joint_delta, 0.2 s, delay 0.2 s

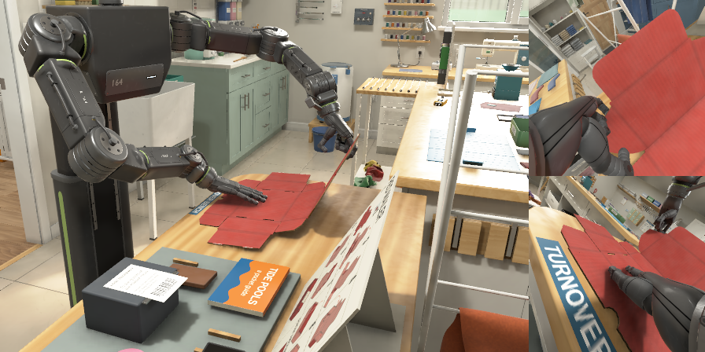R joints 46 15 -105 99 -7 -54 78, 353 117 -26, 13 16 -98, 74 64 20, 40, tips 56 75 72, 29 123 78, 4 133 81, -19 125 78, -42 104 69. L joints 79 59 -98 92 67 -48 57, 568 295 126, -12 -21 -97, -97 -16 16, 32, tips 13 -10 91, 12 -74 92, 6 -35 61, -8 -34 55, -18 -33 50. Torso joints 816. Base. Camera 1118 -887 535, -52 78 -34, 83 56 2

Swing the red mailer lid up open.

R503486493480524483485509t496489512i500499500m500497503r500499501l501500501 L502620517658527538414495t500500500i502511497m499498502l500500500 T499 B500500500
